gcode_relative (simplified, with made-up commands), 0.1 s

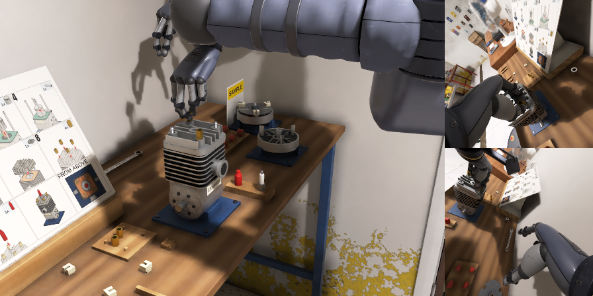R 601 -327 1092, 0 0 -100, 48 88 0, 96, tips 15 -12 123, 24 104 125, 7 106 125, -10 40 66, -21 39 59. L 492 -66 1021, 0 0 -100, -34 -94 0, 6, tips 15 -35 124, 24 -56 126, 6 -57 125, -10 -40 62, -21 -39 56. Base. Camera 175 841 1380, 24 -88 -42, -97 -25 -1

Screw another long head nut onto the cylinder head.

T2 G91 G1 X0.4 Y0.7 Z-0.2 A0.0 B0.0 C-11.8 S0.0
T2 M100 (ring) 0.0 0.1 -1.4
T2 M100 (little) -0.2 -0.1 -1.2
